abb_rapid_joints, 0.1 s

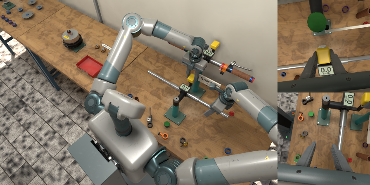R joints 132 42 -124 121 -54 58 -36, 487 -145 259, -4 30 -95, 99 12 0, 51. L joints 121 19 -116 95 -62 74 73, 605 64 242, 1 0 -100, 13 -99 0, 37. Torso joints 714. Base. Camera -110 -372 1279, 34 47 -82, 72 -68 -9
T_ROB_R: MoveAbsJ [132.5,42.2,-124.2,121.0,-54.2,58.0,-35.8], vmax, fine, tool0;
T_ROB_R: g_MoveTo 50.6;
T_ROB_L: MoveAbsJ [121.0,18.9,-116.5,95.0,-61.7,73.6,72.8], vmax, fine, tool0;
T_ROB_L: g_MoveTo 36.9;
Set_torso [713.9];
Set_base [0.0,0.0,0.0];

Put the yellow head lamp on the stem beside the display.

T_ROB_L: MoveAbsJ [120.9,19.1,-116.6,95.2,-62.1,73.4,72.7], vmax, fine, tool0;
T_ROB_L: g_MoveTo 26.9;
